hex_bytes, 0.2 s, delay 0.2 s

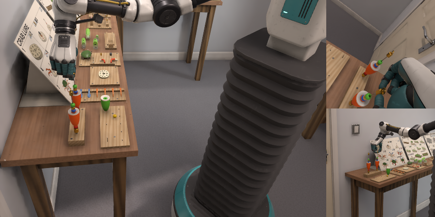R -249 508 761, 0 100 0, 12 0 -99, 2, tips 17 33 106, 19 56 108, 7 43 74, -10 40 66, -21 40 59. Base. Camera 691, 6 62 78, 100 -10 0

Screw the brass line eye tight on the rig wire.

7F97F88097FE8059AAFFF7FC8158048087EE8068018017E28017FF7DF80A80E7EE800800800
